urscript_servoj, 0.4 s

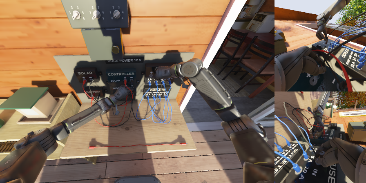R joints 47 40 -32 103 69 -65 -67, 601 -158 286, 69 0 -72, 0 100 0, 0, tips 12 32 104, 22 49 105, 6 38 53, -8 36 47, -18 35 43. L joints 45 32 -70 79 30 29 3, 602 6 189, 69 -63 -36, 0 50 -87, 2, tips 13 -28 105, 13 -47 106, 6 -38 52, -9 -36 47, -18 -35 42. Torso joints 687. Base. Camera 133 -5 654, 70 -4 -71, -6 -100 0
servoj([0.8155, 0.6959, -0.5548, 1.7907, 1.2078, -1.1397, -1.1706]) # right
rq_move(255) # right
set_thumb([0.012, 0.032, 0.104]) # right
set_index([0.022, 0.049, 0.105]) # right
set_middle([0.006, 0.038, 0.053]) # right
set_ring([-0.008, 0.036, 0.047]) # right
set_little([-0.018, 0.035, 0.043]) # right
servoj([0.7812, 0.5622, -1.2135, 1.3827, 0.5317, 0.4990, 0.0511]) # left
rq_move(248) # left
set_thumb([0.013, -0.028, 0.105]) # left
set_index([0.013, -0.047, 0.106]) # left
set_middle([0.006, -0.038, 0.052]) # left
set_ring([-0.009, -0.036, 0.047]) # left
set_little([-0.018, -0.035, 0.042]) # left
set_torso([0.687])
set_base([0.000, 0.000, 0.0000])

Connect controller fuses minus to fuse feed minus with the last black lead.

servoj([0.8481, 0.6733, -0.5544, 1.6815, 1.3316, -1.1590, -1.3559]) # right
set_thumb([0.019, 0.050, 0.097]) # right
set_index([0.017, 0.032, 0.098]) # right
servoj([0.8295, 0.5205, -1.2656, 1.2531, 0.4771, 0.6288, 0.0848]) # left
rq_move(255) # left
set_thumb([0.016, -0.059, 0.090]) # left
set_index([0.020, -0.016, 0.088]) # left
set_middle([0.006, -0.038, 0.053]) # left
set_little([-0.018, -0.035, 0.043]) # left
